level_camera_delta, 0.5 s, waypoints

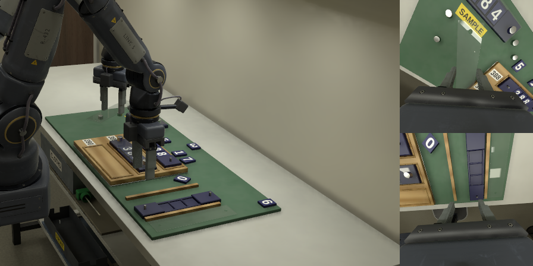R -94 620 1346, 0 100 0, 49 0 -87, 57. L -223 644 1817, 0 100 0, 90 0 -43, 48. Base. Camera 726, 2 36 93, 100 -6 0

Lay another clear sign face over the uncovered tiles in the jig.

R500500500 L604501360500429500490 B500500500
